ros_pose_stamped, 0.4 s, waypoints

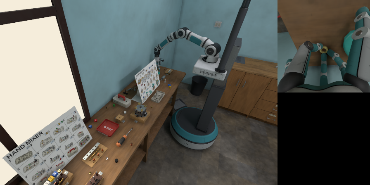R 700 -156 17, 0 0 -100, 86 52 0, 21, tips 0 -18 147, 106 -35 135, 11 15 147, -11 16 147, -106 -35 135. Base. Camera -16 1565 958, 39 -70 -60, -86 -50 2
pose: {position: {x: 0.6996, y: -0.1563, z: 0.0165}, orientation: {x: 0.492, y: 0.871, z: -0.001, w: 0.001}}
gripper: {position: 0.0215}
thumb: {thumb_x: 0.0000, thumb_y: -0.0175, thumb_z: 0.1466}
index: {index_x: 0.1063, index_y: -0.0346, index_z: 0.1345}
middle: {middle_x: 0.0112, middle_y: 0.0153, middle_z: 0.1466}
ring: {ring_x: -0.0113, ring_y: 0.0160, ring_z: 0.1467}
little: {little_x: -0.1061, little_y: -0.0348, little_z: 0.1346}
base: {forward: 0.0000, left: 0.0000, turn_left: 0.000}

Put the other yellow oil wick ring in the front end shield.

pose: {position: {x: 0.6988, y: -0.1565, z: 0.0463}, orientation: {x: 0.492, y: 0.871, z: -0.001, w: 0.001}}
gripper: {position: 0.0059}
thumb: {thumb_x: 0.0000, thumb_y: -0.0150, thumb_z: 0.1453}
index: {index_x: 0.1056, index_y: -0.0342, index_z: 0.1352}
middle: {middle_x: 0.0095, middle_y: 0.0134, middle_z: 0.1454}
ring: {ring_x: -0.0095, ring_y: 0.0141, ring_z: 0.1454}
little: {little_x: -0.1059, little_y: -0.0348, little_z: 0.1348}
base: {forward: -0.0001, left: 0.0000, turn_left: 0.000}
